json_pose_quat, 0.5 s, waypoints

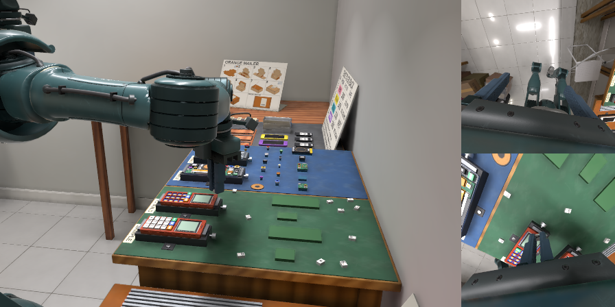R 340 -424 60, 0 0 -100, -38 -92 0, 9. L 313 162 269, 0 0 -100, 0 -100 0, 110. Base. Camera -349 -828 428, 83 44 -34, 47 -88 0
{"right": {"position": [0.340, -0.424, 0.060], "rotation": [0.001, -0.981, 0.195, -0.002], "gripper": 0.009}, "left": {"position": [0.313, 0.162, 0.269], "rotation": [0.000, 1.000, 0.001, 0.000], "gripper": 0.110}, "base": [0.000, 0.000, 0.000]}

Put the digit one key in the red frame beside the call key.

{"right": {"position": [0.328, -0.350, 0.056], "rotation": [0.001, -0.988, -0.153, 0.000], "gripper": 0.008}}
